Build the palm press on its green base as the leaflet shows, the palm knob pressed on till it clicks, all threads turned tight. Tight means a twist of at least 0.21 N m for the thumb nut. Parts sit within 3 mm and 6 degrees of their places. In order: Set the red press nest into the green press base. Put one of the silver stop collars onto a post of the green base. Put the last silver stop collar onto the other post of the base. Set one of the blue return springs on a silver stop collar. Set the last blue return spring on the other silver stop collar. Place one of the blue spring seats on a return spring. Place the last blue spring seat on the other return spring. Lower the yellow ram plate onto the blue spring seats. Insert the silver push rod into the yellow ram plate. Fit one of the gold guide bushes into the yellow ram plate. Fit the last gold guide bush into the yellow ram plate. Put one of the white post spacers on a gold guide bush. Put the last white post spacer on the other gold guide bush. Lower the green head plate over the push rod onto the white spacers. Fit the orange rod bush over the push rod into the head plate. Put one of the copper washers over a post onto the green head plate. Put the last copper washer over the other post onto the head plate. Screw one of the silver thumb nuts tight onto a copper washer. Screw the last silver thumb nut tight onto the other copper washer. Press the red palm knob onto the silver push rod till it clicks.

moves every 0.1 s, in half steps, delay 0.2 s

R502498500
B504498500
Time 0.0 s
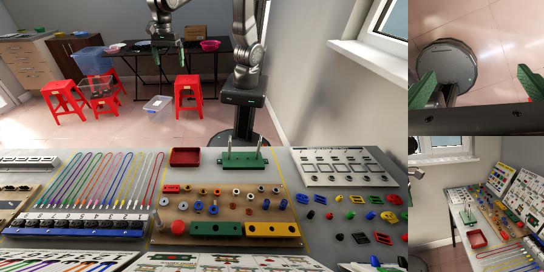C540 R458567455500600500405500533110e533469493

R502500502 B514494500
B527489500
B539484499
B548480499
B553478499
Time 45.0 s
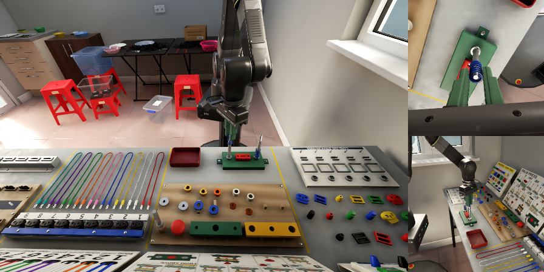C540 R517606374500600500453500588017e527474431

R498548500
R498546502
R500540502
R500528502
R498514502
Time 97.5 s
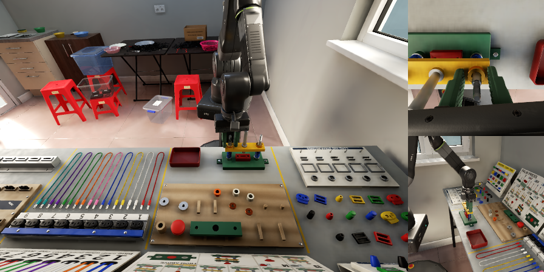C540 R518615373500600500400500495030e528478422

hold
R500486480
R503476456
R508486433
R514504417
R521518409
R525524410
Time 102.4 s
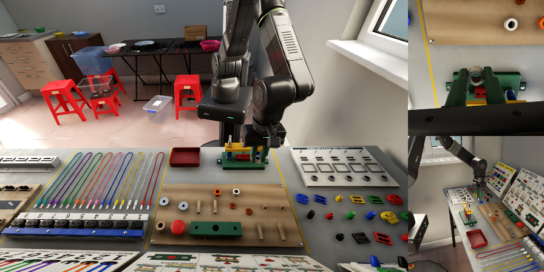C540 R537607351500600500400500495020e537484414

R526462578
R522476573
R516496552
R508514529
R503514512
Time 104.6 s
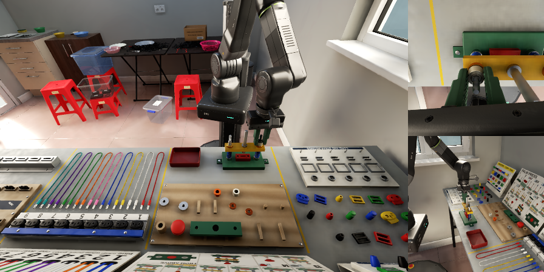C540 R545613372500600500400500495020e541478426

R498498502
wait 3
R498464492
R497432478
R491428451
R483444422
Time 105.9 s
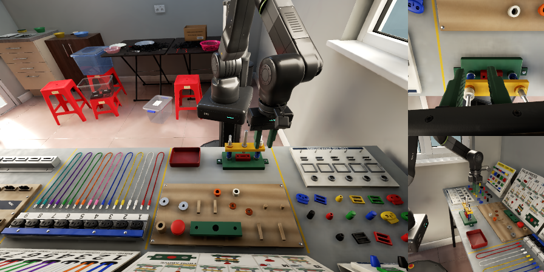C540 R539599351500600500400500495029e536480421

R437574457
R443582476
R453582492
R469566501
R486546503
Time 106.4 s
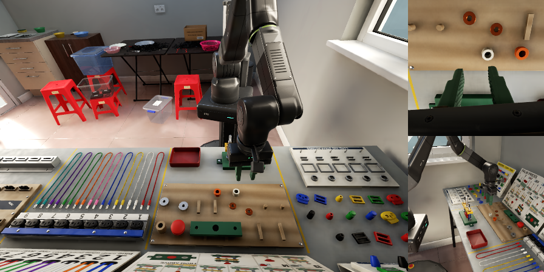C540 R524617336500600501400501495032e531493401

R497522503
hold
hold
R498512502
R498526502
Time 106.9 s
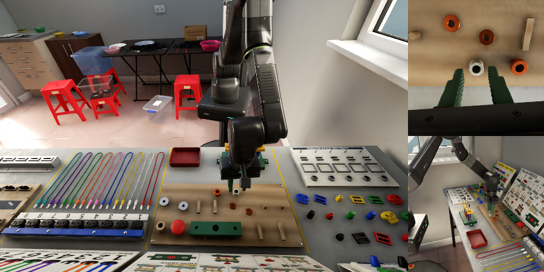C540 R520628335500600500400500495032e530499395

R498532502
R498526502
R500514502
hold
hold
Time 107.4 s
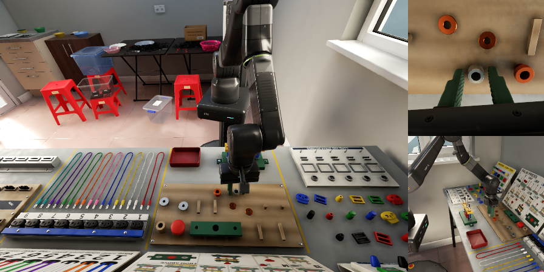C540 R519634335500600500400500495032e530502392

R498498502500500500468
hold
hold
hold
hold
hold
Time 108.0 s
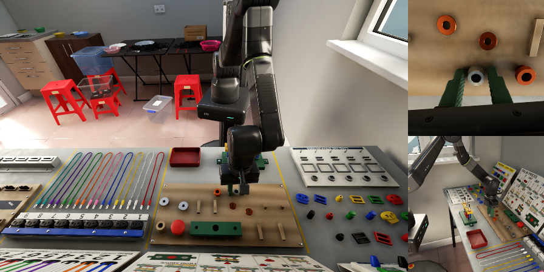C540 R520634336500600500400500495022e530502392

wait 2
R498464511
R497430523
R495410540
R494410555
R494412563
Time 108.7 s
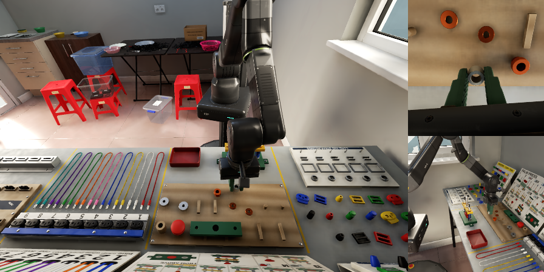C540 R519627338500600500400500495021e530497397

R495416571
R495424579
R496432585
R497450587
R499472586
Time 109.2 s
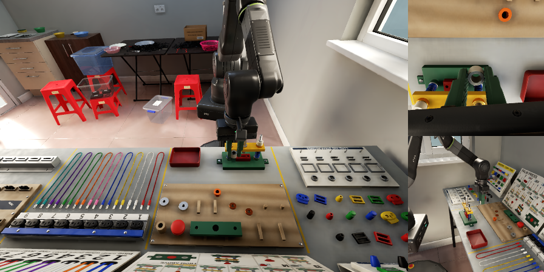C540 R518604355500600500400500495021e527480420

R500498564
R500514537
R499514515
R499506506
hold
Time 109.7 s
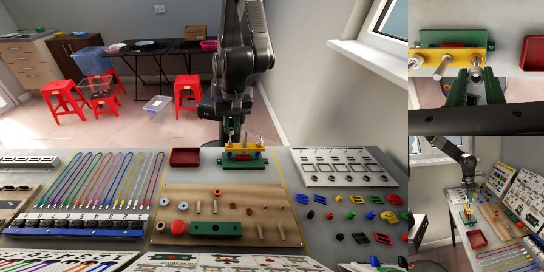C540 R518599373500600500400500495021e526472435

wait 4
R500500500
hold
hold
hold
R500514502
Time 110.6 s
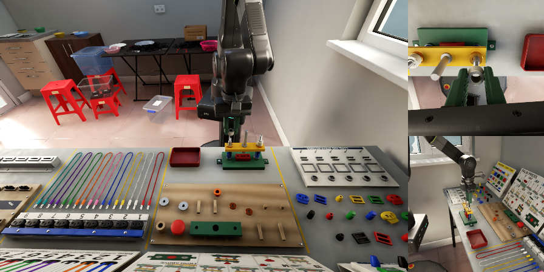C540 R518600373500600500400500495021e526472435

R500532502
R498546500
R498548500
R498540502
R500528502498500500500
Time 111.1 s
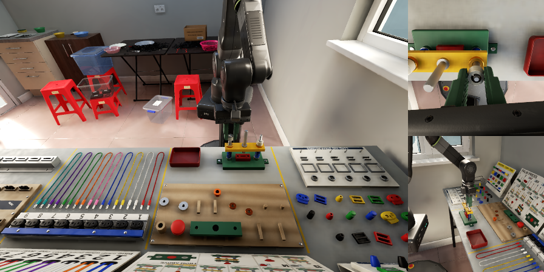C540 R518607373500600500400500495021e527475430

R500516502
hold
hold
R500500502500500500510
R500500502500500500508
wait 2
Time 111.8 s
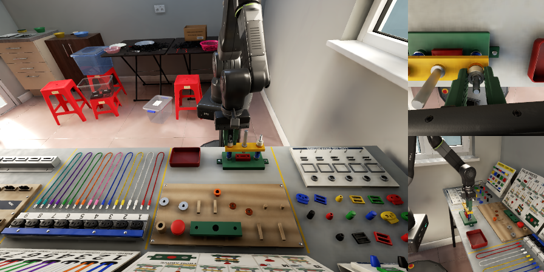C540 R518613373500600500400500495021e528477424

hold
hold
R498470500500490500500
R497442497500480500500
R495428487500472500500
R494430473500466500500
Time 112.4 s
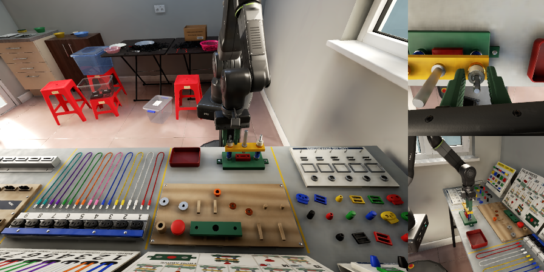C540 R518611373500600500400500492029e528476426

R490442457500464500500
R485458444500464500500
R483478432500466500500
R482494426500466500500
R482506426500464500500
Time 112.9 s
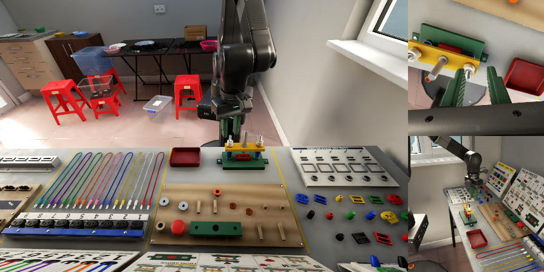C540 R515594364500600500407500462029e525473432

R482514428500464500517
R482522430500464500500
R482526430498464500500
R483530432498464500500
R484532436498466500500
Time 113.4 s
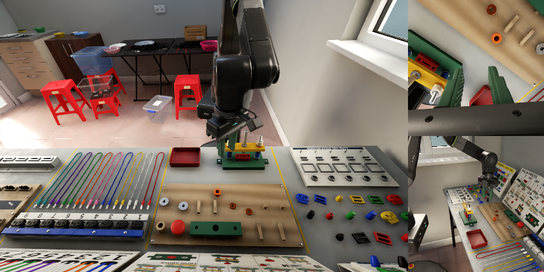C540 R511596344500600501425501434043e524481416

R484536436498466500500
R484538436498464500500
R485542440500464500500
R485544442500464500500
R485546444498464500500
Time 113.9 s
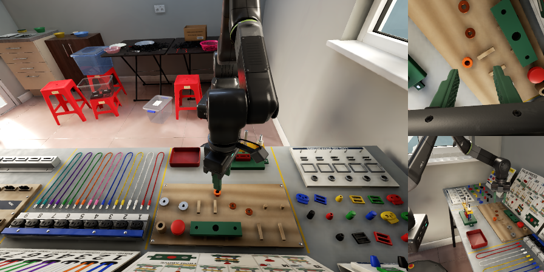C540 R506606325500600500452500412046e522494400

R485548444498466500500
R487550452498468500500
R489550459498470498500
R492542473498476498500
R495530487500482500500
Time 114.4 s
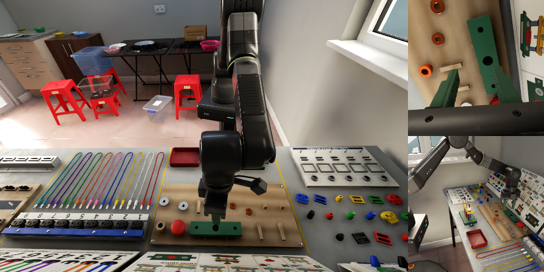C540 R503619310500600500483500402046e520510385

R499514496
R500504500498498500500
hold
hold
R500498502500500500500
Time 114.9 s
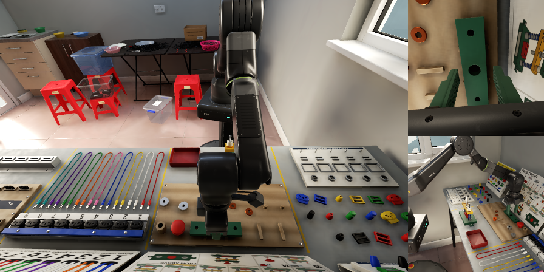C540 R501627306500600500496500400046e519516381

hold
R498506502
R497518505
R497526505
R499528504
R499520504
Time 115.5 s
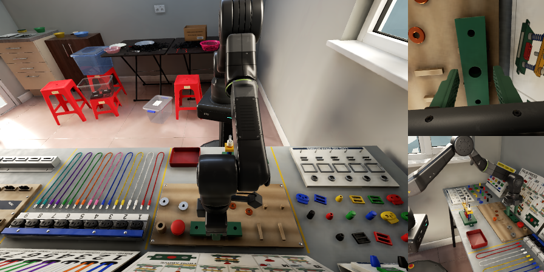C540 R501629306500600500497500400046e519517380

R500508502
R500500502
R500498502500500500460
R498498502500500500460
R498498502500500500460
hold
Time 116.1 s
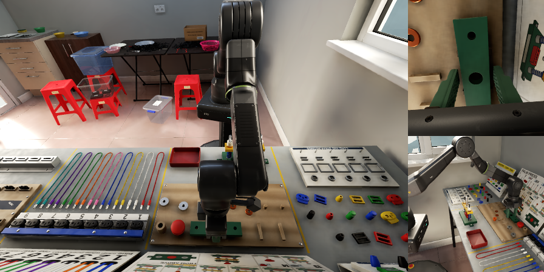C540 R501633306500600500496500400046e519519379

R500498502500500500464
hold
hold
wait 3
R508472517
R518446533
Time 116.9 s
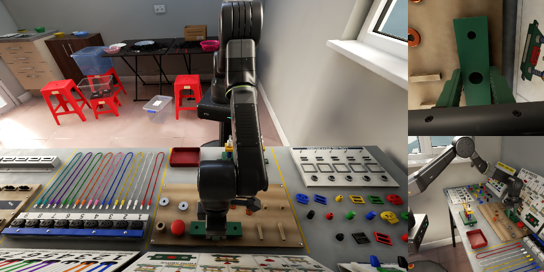C540 R501633306500600500496500400036e519520379

R530432551
R537436564
R538438571
R539440575
R540442577
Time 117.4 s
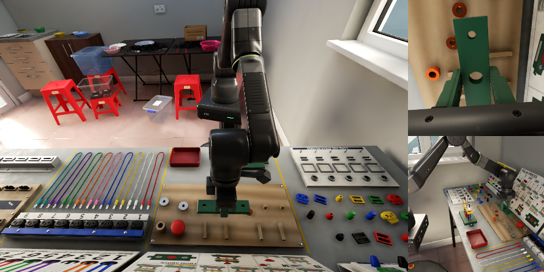C540 R508619318500600500497500400036e523506388

R540444579
R538446580
R537448582
R535450584
R535454584
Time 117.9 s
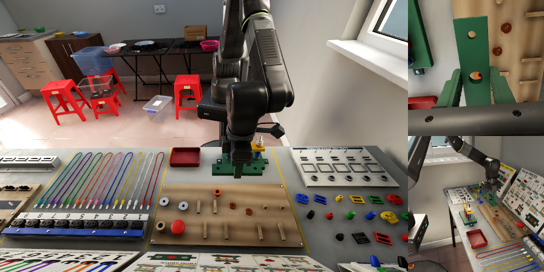C540 R519605339500600500496500400036e528488407

R536458586
R532462589
R528474588
R523486583
R515504560
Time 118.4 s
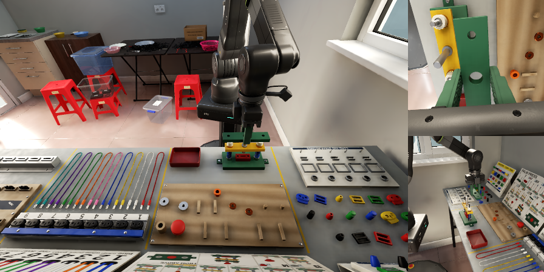C540 R528594362500600500497500400036e530475430

R508516535
R501514514
hold
hold
hold
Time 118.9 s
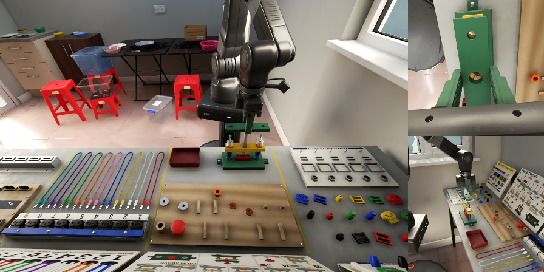C540 R531596373500600500496500400036e531471439

R500514502
R500534502
R498546502
R498548500
R498542500
R498530502
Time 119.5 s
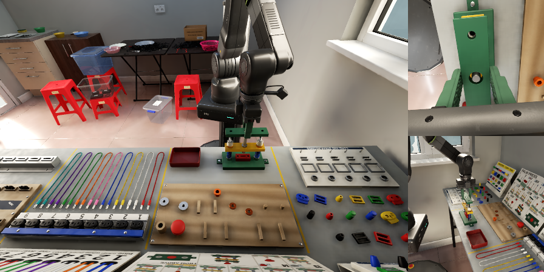C540 R531602373500600500496500400036e532473434

R500514502
R500504502
hold
hold
R498500502500500500510
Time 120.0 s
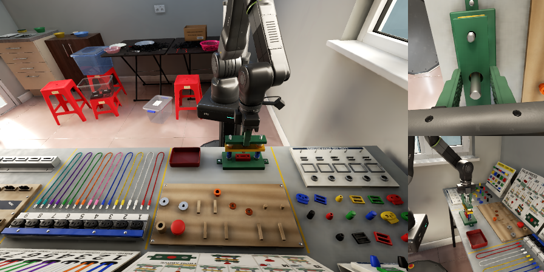C540 R531609373500600500496500400036e533476428

R498500502500500500507
hold
hold
hold
hold
hold
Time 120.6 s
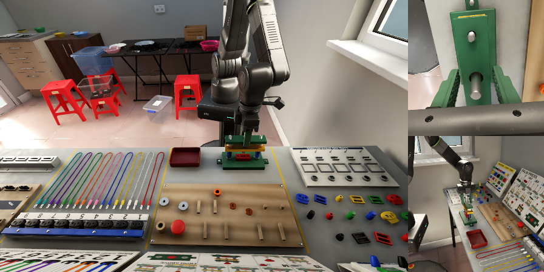C540 R531609373500600500496500400043e533476428

hold
R498470500500508500500
R498442498500520500500
R492430493498528500500
R486432485500532500500
R477446468500536500500
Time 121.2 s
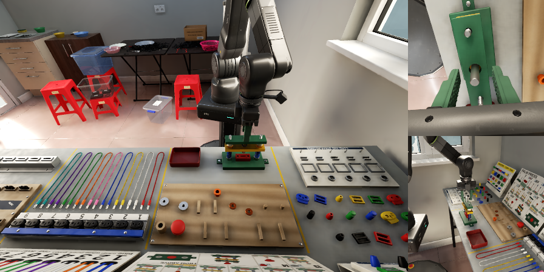C540 R531601373500600500487500401043e532474433

R465468454500536500500
R460496448500536500500
R459518446500536500491
R462532447500536500500
R462540449500536500500
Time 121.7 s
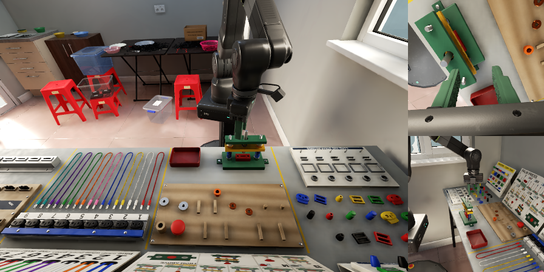C540 R523593362500600500455500411043e528473433

R465546453498536500500
R466548456498534500500
R469550460498534500500
R471552461500536500500
R471554461500536500500
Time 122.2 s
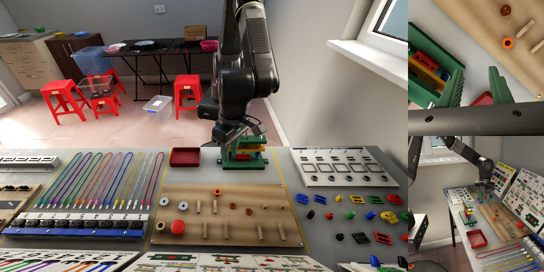C540 R513605348500600500428500431034e526482416

R471556463498536500500
R474556467498534500500
R477554472498532500500
R483546479500526500500
R489534488500518500500
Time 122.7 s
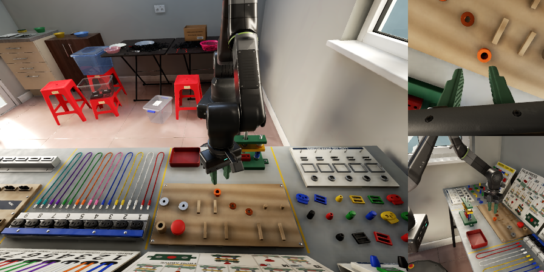C540 R506620338500600500409500458034e522493401

R495518497498510500500
hold
hold
hold
R500508502
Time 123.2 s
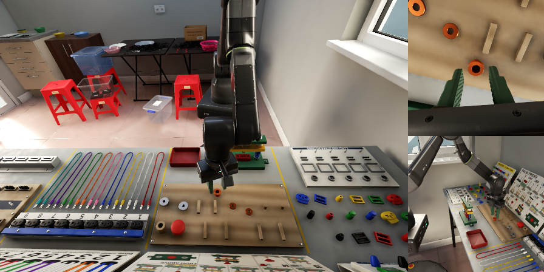C540 R504627335500600499405500469034e521499395

R500520502
R500524502
R500520500
hold
R498502502
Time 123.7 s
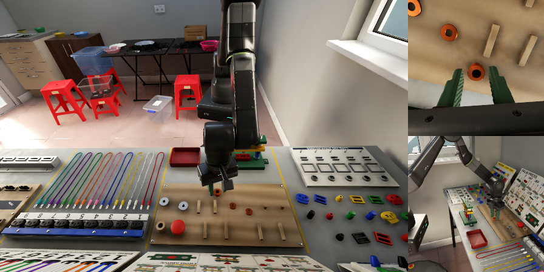C540 R504631335500600500405500469034e521501393

R498498502500500500466
hold
R500498502
hold
hold
hold
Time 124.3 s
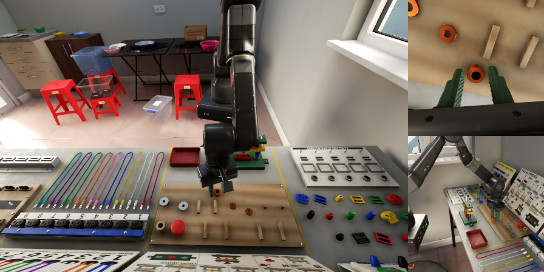C540 R504632335500600500405500469023e521501392

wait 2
R509470514
R519440529
R530422544
R536420553
R540420559
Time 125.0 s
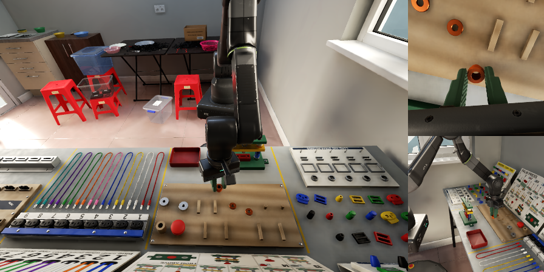C540 R506626338500600499405500469023e522496397

R542422560
R542424560
R543426562
R545428564
R548434567
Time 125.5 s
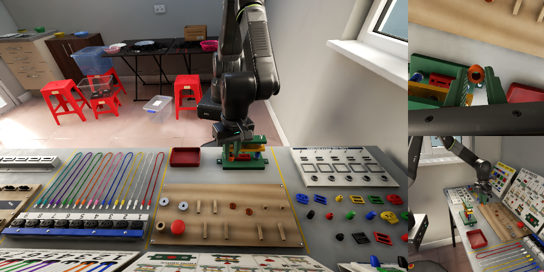C540 R517604353500600499405500469023e527480418

R546448570
R543468564
R530496543
R515518519
R503518505
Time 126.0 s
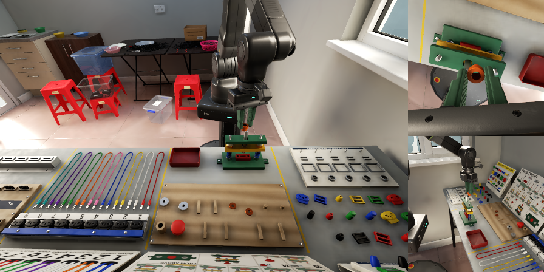C540 R529589371500600499405500469023e529470441

R500508502
hold
hold
R498516500
R500534500
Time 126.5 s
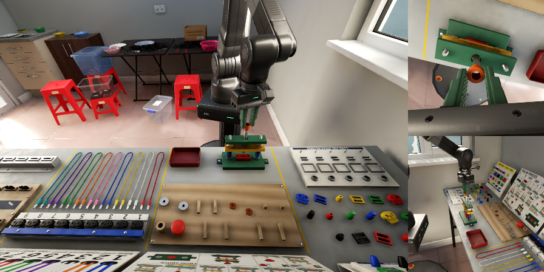C540 R531592373500600500405500469023e530471441

R500546500
R500548502
R498542502
R498530502
R498514502
